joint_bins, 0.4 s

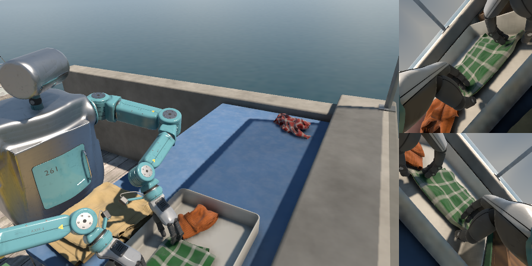R joints 91 34 -98 101 40 -58 69, 586 -99 31, 7 1 -100, 96 25 7, 32, tips 15 23 124, 22 70 125, 4 70 125. L joints 91 27 -99 102 37 -69 82, 573 70 31, 7 1 -100, -99 10 -7, 31, tips 15 -24 124, 21 -70 125, 4 -70 125. Torso joints 233. Base. Camera 1052 -414 752, -51 73 -46, 82 57 -3

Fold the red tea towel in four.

143 130 129 133 144 122 124 84 128 128 128 128 128 128 128 128 128 139 129 135 132 144 119 120 83 128 128 128 128 128 128 128 128 128 128 128 128 128
